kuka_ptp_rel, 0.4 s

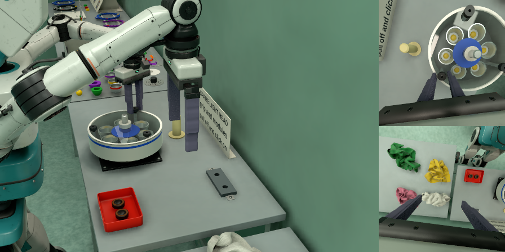R joints 145 43 -126 57 -61 115 -172, 462 -423 404, 0 0 -100, 0 100 0, 128. L joints 106 55 -103 101 -81 88 -13, 465 285 122, 0 -1 -100, -84 -54 1, 35. Torso joints 364. Camera 246 -1251 866, 24 85 -47, 96 -27 0

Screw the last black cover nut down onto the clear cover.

R: PTP_REL {A1 0.03, A2 -0.17, A3 0.04, A4 -0.31, A5 0.01, A6 0.19, A7 -0.13}
L: PTP_REL {A1 1.81, A2 -0.18, A3 -2.07, A4 0.24, A5 0.63, A6 -0.86, A7 47.99}
SET_torso({t1 -1.4})
